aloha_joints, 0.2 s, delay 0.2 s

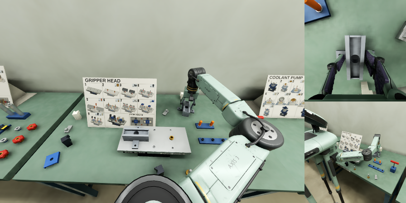R joints 64 94 -85 82 -87 96 -147, 767 -229 40, 0 0 -100, 25 97 0, 60. Torso joints 620. Base. Head 1 41. Camera 240 2 538, 76 2 -65, 2 -100 0
[1.113, 1.645, -1.481, 1.424, -1.513, 1.674, -2.569, 0.50, 0.620, 0.000, 0.000, 0.000, 0.025, 0.714]

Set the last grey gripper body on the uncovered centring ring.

[1.113, 1.645, -1.481, 1.424, -1.513, 1.674, -2.569, 0.16, 0.620, 0.000, 0.000, 0.000, 0.026, 0.714]
